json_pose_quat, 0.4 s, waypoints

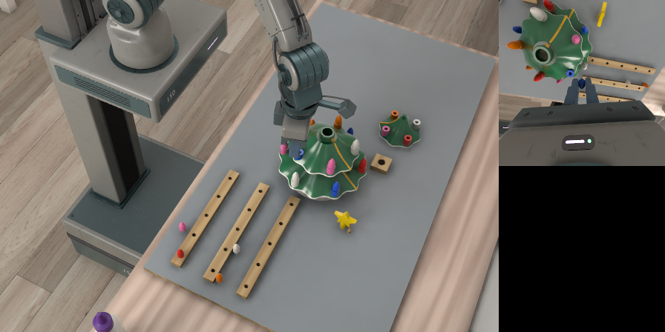R 526 -153 176, 1 0 -100, 27 -96 1, 13. Base. Camera 786 -860 1155, -27 52 -81, 89 46 0
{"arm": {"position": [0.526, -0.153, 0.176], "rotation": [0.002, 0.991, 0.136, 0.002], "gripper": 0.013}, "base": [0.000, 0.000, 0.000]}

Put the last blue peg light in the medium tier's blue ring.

{"arm": {"position": [0.524, -0.125, 0.181], "rotation": [0.002, 0.989, 0.145, 0.002], "gripper": 0.009}}
